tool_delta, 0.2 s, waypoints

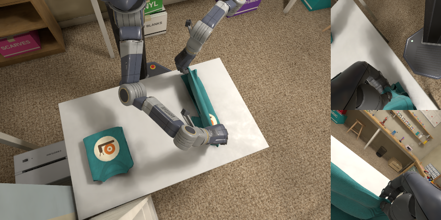R 255 814 219, 29 96 3, 91 -28 29, 0, tips 15 45 122, 23 56 125, 4 56 125, -12 51 121, -28 53 109. L 141 814 578, 38 91 13, 87 -41 28, 0, tips 15 -43 122, 20 -58 125, 4 -57 124, -13 -53 122, -27 -55 109. Base. Camera 922, 4 92 38, 100 -4 0

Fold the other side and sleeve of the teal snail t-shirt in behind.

R500488506497500500500t504524487i497484493m501492496r500500500l500500500 L500489504495500500500t504474487i500517493m501506497r500500500l500500500
